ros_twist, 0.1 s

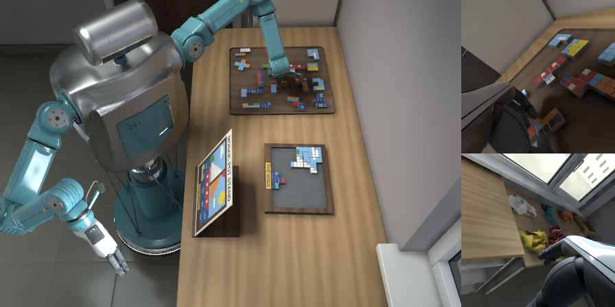R 474 -330 230, 0 0 -100, 100 0 0, 96, tips 15 -12 123, 21 106 124, 4 106 125. L 165 609 18, 0 0 -100, 74 -68 0, 17, tips 17 -25 106, 17 -69 108, 7 -43 74. Base. Camera 1015 -354 1299, -45 36 -82, 65 76 -2

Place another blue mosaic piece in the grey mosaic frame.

right_twist: {linear: {x: 0.000, y: 0.000, z: 0.000}, angular: {x: 0.00, y: 0.00, z: 0.00}}
right_gripper: {position: 0.096}
right_thumb: {thumb_x: 0.000, thumb_y: 0.000, thumb_z: 0.000}
right_index: {index_x: 0.000, index_y: 0.000, index_z: 0.000}
right_middle: {middle_x: 0.000, middle_y: 0.000, middle_z: 0.000}
left_twist: {linear: {x: -0.006, y: -0.005, z: -0.036}, angular: {x: 0.00, y: 0.00, z: 0.00}}
left_gripper: {position: 0.017}
left_thumb: {thumb_x: 0.000, thumb_y: 0.000, thumb_z: 0.000}
left_index: {index_x: 0.000, index_y: 0.000, index_z: 0.000}
left_middle: {middle_x: 0.000, middle_y: 0.000, middle_z: 0.000}
cmd_vel: {linear: {x: 0.000, y: 0.000}, angular: {z: 0.00}}
